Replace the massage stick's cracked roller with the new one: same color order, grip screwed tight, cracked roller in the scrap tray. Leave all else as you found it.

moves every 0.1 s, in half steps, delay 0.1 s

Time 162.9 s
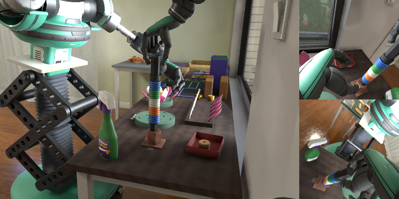C516 R506523436500600500408500539018t515524624i515570625m506544574r490540566l479539560e450472416 L515549462470560426407500538055t515488624i524419625m506418626r490460566l479461560e488520590

R500498500500498500500t500504500i500495500
R500498500500500500500t500504500i500494500
R498500501500510500500t500504500i501495500e495494496
R498500501500526500500t500499500i500498500e489492488
R499500498499548498500t502516495i503483494m500500498r500500499l500501499
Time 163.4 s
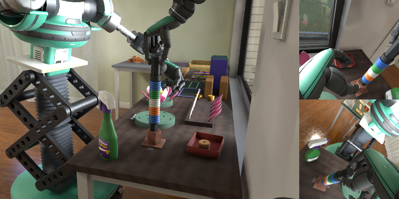C516 R506523437500600500409500542011t515528625i515564626m506544574r490540566l479539560e450471415 L515549462470560426407500538055t515488624i524419625m506418626r490460566l479461560e488520590

R499500498499568498500t504531487i506469485m500500497r500500497l500500497
R499500498500588500500t506540481i508463479m500500497
R499500498500600500500t506541479i508462478m500500497r500500497l501500497e436496437
R497498499499608498500t507542478i509461477m500500497r500500497l501501497
R498498501501610497500t506540479i508462478m500500497
